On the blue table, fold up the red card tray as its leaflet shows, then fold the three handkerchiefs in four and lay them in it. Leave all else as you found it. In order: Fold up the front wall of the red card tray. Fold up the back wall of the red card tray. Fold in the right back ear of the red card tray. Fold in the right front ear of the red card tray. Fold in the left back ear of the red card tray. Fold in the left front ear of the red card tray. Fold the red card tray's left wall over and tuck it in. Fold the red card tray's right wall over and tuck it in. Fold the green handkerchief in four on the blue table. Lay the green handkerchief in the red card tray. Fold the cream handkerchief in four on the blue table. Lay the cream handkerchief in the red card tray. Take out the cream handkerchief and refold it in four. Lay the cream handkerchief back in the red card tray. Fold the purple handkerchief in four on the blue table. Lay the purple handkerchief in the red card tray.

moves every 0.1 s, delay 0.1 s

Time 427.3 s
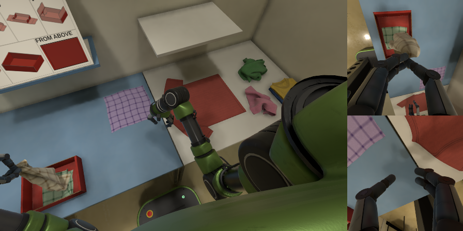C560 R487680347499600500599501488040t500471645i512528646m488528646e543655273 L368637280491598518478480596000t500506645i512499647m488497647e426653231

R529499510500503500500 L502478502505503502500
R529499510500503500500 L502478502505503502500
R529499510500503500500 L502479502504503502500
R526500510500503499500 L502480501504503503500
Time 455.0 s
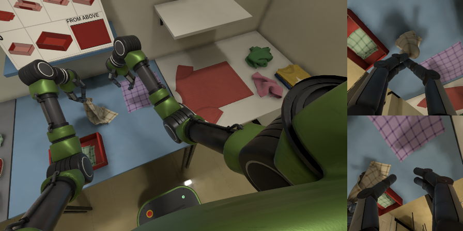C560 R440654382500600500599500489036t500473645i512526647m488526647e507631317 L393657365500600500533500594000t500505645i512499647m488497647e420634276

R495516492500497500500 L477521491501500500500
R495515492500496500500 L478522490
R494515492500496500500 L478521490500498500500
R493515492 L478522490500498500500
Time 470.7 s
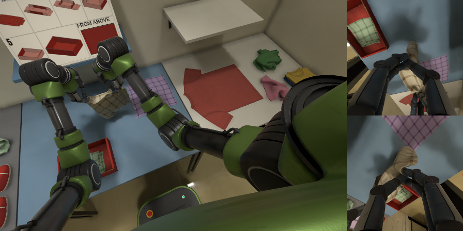C560 R435644370500600501596500470000t500495645i512504646m488504647e503632311 L404644357501600500504500600000t500505645i512499647m488497647e427638272

R533491512 L532490511500504500500
R532491512500503499500 L532490511500503500500
R530491511 L530491510500503500500
R526491510500503499500 L526492508500503500500
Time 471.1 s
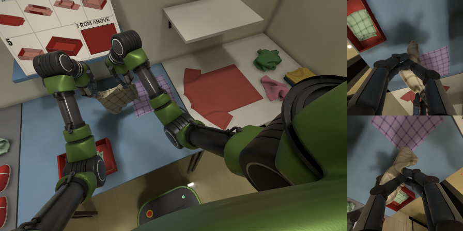C560 R447641375500600500594500467000t500495645i512504646m488504647e508634313 L417641362500600500508500600000t500505645i512499647m488497647e432636277

R521493507 L520494506
R514495505 L514495504500502500500
R508497502 L509497502
hold
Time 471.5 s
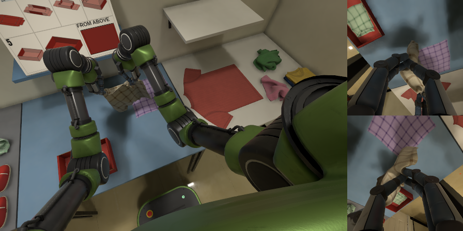C560 R453639378501600500594500465000t500495645i512504646m488504647e510634315 L422639364500600499511501599000t500505645i512499647m488497647e434635279

L501499499
R501499499
hold
hold
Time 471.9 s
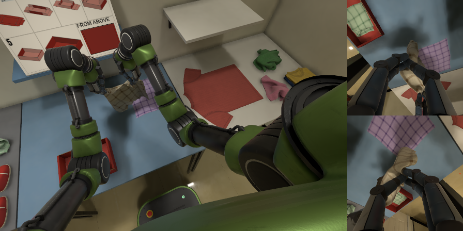C560 R453639378501600500594499465000t500495645i512504646m488504647e511634315 L423639364500600499511501599000t500505645i512499647m488497647e434635279

hold
hold
L499500499
hold
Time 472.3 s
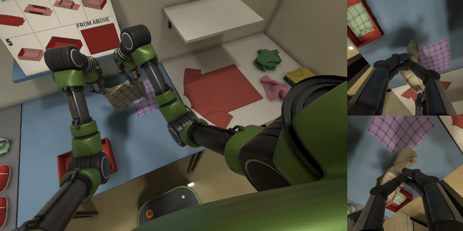C560 R453639378501600500594499465000t500495645i512504646m488504647e511634315 L423639364500600499511501599000t500505645i512499647m488497647e434635279

hold
hold
hold
hold
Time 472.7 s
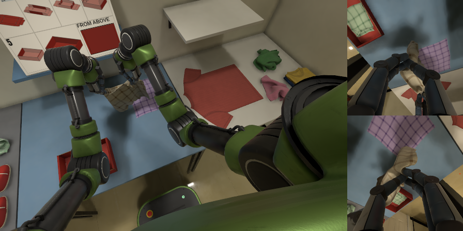C560 R453639378501600500594499465000t500495645i512504646m488504647e511634315 L422639364500600499511501599000t500505645i512499647m488497647e434635279

hold
hold
hold
hold
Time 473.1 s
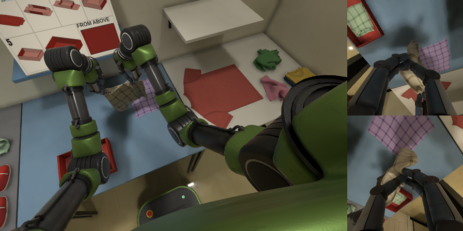C560 R453639378501600500594499465000t500495645i512504646m488504647e511634315 L422639364500600499511501599000t500505645i512499647m488497647e434635279

hold
hold
hold
hold
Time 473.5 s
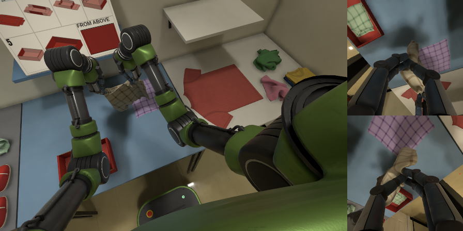C560 R453639378501600500594499465000t500495645i512504646m488504647e511634315 L422639364500600499511501599000t500505645i512499647m488497647e434635279

hold
hold
hold
hold
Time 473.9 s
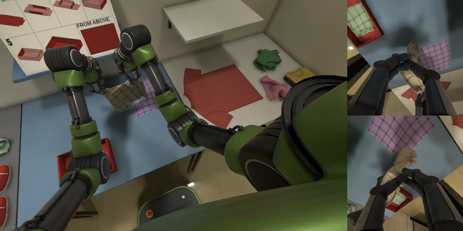C560 R453639378501600500594499465000t500495645i512504646m488504647e511634315 L422639364500600499511501599000t500505645i512499647m488497647e434635279

hold
R501502498 L501502498
R501505497 L501505497
R501509496 L502509495
R502513494 L502513494
R503517492 L503517492
